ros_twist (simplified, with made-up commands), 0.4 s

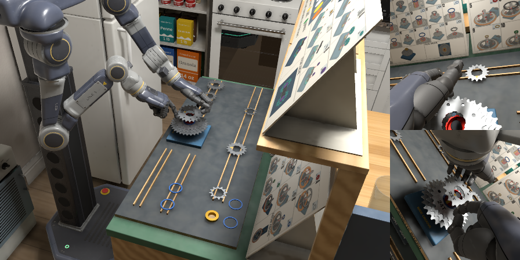R 348 -64 105, 6 -4 -100, 90 43 3, 0, tips 33 78 94, 29 109 121, 5 40 64, -10 38 59, -22 38 55. L 449 6 99, 21 -34 -92, -93 -37 -7, 0, tips 64 -96 79, 23 -81 105, 5 -85 111, -14 -78 106, -32 -68 91. Base. Camera 780 -1077 899, -23 76 -61, 95 30 3

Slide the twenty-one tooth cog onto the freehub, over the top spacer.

right_twist: {linear: {x: -0.004, y: -0.002, z: 0.004}, angular: {x: -0.25, y: -0.17, z: 0.00}}
right_gripper: {position: 0.000}
right_thumb: {thumb_x: 0.000, thumb_y: 0.000, thumb_z: 0.000}
right_index: {index_x: 0.000, index_y: 0.000, index_z: 0.000}
right_middle: {middle_x: 0.000, middle_y: 0.000, middle_z: 0.000}
right_ring: {ring_x: 0.000, ring_y: 0.000, ring_z: 0.000}
right_little: {little_x: 0.000, little_y: 0.000, little_z: 0.000}
left_twist: {linear: {x: -0.002, y: -0.004, z: 0.005}, angular: {x: -0.24, y: -0.16, z: 0.00}}
left_gripper: {position: 0.000}
left_thumb: {thumb_x: 0.000, thumb_y: 0.000, thumb_z: 0.000}
left_index: {index_x: 0.000, index_y: 0.000, index_z: 0.000}
left_middle: {middle_x: -0.001, middle_y: 0.001, middle_z: -0.002}
left_ring: {ring_x: 0.000, ring_y: 0.000, ring_z: 0.000}
left_little: {little_x: 0.000, little_y: 0.000, little_z: 0.000}
cmd_vel: {linear: {x: 0.000, y: 0.000}, angular: {z: 0.000}}
